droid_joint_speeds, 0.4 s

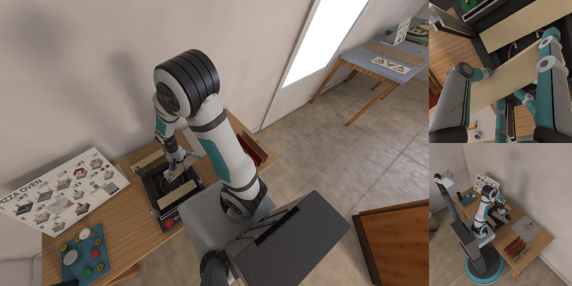R joints -18 26 127 1 38 6, 405 118 151, -18 -5 -98, 96 21 -18, 56, tips 0 -37 145, 103 -34 138, 20 29 146, -20 29 146, -101 -33 139. Torso joints 772. Base. Camera 3 150 906, 47 -30 -83, -53 -85 0

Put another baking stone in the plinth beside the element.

[-0.47, 0.23, -0.10, 0.30, -0.11, 0.60, 0.74, 0.000, 0.000, 0.000, 0.000, 0.000, 0.000, 0.000, 0.000, 0.000, 0.000, 0.000, 0.000, 0.000, 0.000, 0.000, 0.000, 0.000, 0.000, 0.000]
